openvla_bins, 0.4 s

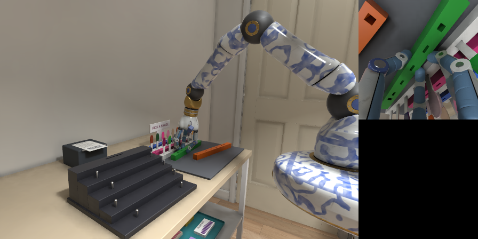R 21 123 943, -17 95 25, -87 -27 42, 26, tips 0 -20 151, 17 14 149, -17 13 149. Base. Camera 325, 3 -98 -18

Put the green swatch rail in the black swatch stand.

128 123 127 128 128 128 20 128 128 128 129 128 128 128 128 128 128 128 128
